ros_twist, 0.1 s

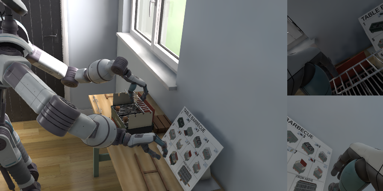R 645 -568 178, 58 -42 -70, 57 -40 71, 19, tips 22 38 153, 30 78 154, 6 78 154. L 717 -83 240, 2 0 -100, -100 0 -2, 46, tips 21 -22 153, 30 -88 155, 6 -88 154. Base. Camera 43 -1601 1053, 38 82 -43, 92 -39 7

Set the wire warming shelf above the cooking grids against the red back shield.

right_twist: {linear: {x: 0.000, y: 0.000, z: 0.000}, angular: {x: 0.00, y: 0.00, z: 0.00}}
right_gripper: {position: 0.019}
right_thumb: {thumb_x: 0.000, thumb_y: 0.000, thumb_z: 0.000}
right_index: {index_x: 0.000, index_y: 0.000, index_z: 0.000}
right_middle: {middle_x: 0.000, middle_y: 0.000, middle_z: 0.000}
left_twist: {linear: {x: 0.011, y: 0.006, z: -0.009}, angular: {x: -0.03, y: -0.12, z: 0.00}}
left_gripper: {position: 0.031}
left_thumb: {thumb_x: 0.000, thumb_y: 0.000, thumb_z: 0.000}
left_index: {index_x: 0.000, index_y: 0.000, index_z: 0.000}
left_middle: {middle_x: 0.000, middle_y: 0.000, middle_z: 0.000}
cmd_vel: {linear: {x: 0.000, y: 0.000}, angular: {z: 0.00}}
